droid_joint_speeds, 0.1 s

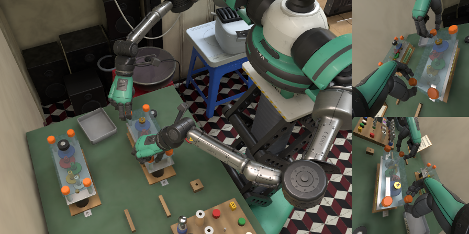R joints 51 56 -58 101 80 -55 -22, 491 -169 143, 1 -1 -100, 55 84 -1, 24, tips 14 28 124, 25 67 125, 6 68 125, -10 42 56, -22 42 51. L joints 69 41 -84 104 52 -54 31, 492 40 142, -1 2 -100, -79 62 2, 29, tips 16 -27 124, 23 -73 126, 6 -68 125, -10 -43 56, -22 -42 51. Torso joints 324. Base. Camera 664 626 1085, -26 -58 -77, -91 41 0

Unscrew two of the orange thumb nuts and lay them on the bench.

[-0.19, 0.04, 0.01, 0.56, -1.68, -0.21, 2.59, 0.73, 0.000, 0.000, 0.000, -0.005, 0.012, 0.000, 0.000, 0.000, 0.000, 0.000, -0.005, 0.011, 0.000, -0.005, 0.010, 0.08, -0.06, 0.05, -0.53, 1.74, 0.13, -2.70, 0.72, 0.000, 0.000, 0.000, 0.000, 0.000, 0.000, 0.000, 0.000, 0.000, 0.001, 0.016, 0.051, 0.003, 0.010, 0.040, -0.001, 0.000, 0.000, 0.00]
